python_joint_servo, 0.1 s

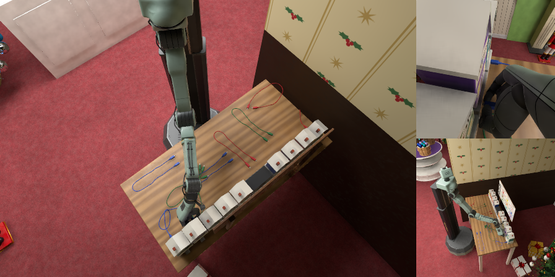R joints -6 29 60 -18 -58 83, 793 50 26, 30 38 -87, 48 -85 -20, 0, tips 19 42 128, 24 68 131, 8 54 76, -13 51 67. Torso joints 708. Base. Camera 920 180 1485, -38 -3 -92, 1 100 -4
arm.servo_j([-0.106, 0.512, 1.039, -0.315, -1.020, 1.454])
arm.gripper.move(0.000)
arm.move_thumb(0.019, 0.042, 0.128)
arm.move_index(0.024, 0.068, 0.131)
arm.move_middle(0.008, 0.054, 0.076)
arm.move_ring(-0.013, 0.051, 0.067)
torso.move(0.708)
base.move(0.000, 0.000, 0.000)

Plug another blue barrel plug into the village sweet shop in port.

arm.servo_j([-0.106, 0.511, 1.040, -0.314, -1.021, 1.453])
arm.move_thumb(0.020, 0.041, 0.128)
arm.move_index(0.026, 0.068, 0.131)
arm.move_ring(-0.013, 0.052, 0.067)
